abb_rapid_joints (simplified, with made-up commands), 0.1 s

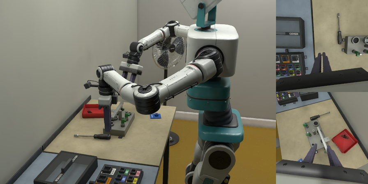R joints 89 52 -102 110 -91 52 -2, 479 -134 916, 20 40 -90, 86 -51 -4, 44. L joints 69 49 -73 101 -103 94 55, 465 244 903, 0 0 -100, 8 -100 0, 7. Torso joints 393. Base. Camera 91 1486 1588, 17 -91 -37, -98 -19 0
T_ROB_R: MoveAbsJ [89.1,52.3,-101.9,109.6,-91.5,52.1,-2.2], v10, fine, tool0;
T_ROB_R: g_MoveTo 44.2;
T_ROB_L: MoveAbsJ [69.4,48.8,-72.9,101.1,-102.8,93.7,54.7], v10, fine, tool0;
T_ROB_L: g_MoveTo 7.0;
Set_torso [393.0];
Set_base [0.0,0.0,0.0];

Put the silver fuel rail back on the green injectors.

T_ROB_R: MoveAbsJ [85.9,54.0,-99.5,102.3,-80.8,52.6,-26.9], v300, fine, tool0;
T_ROB_L: g_MoveTo 0.0;
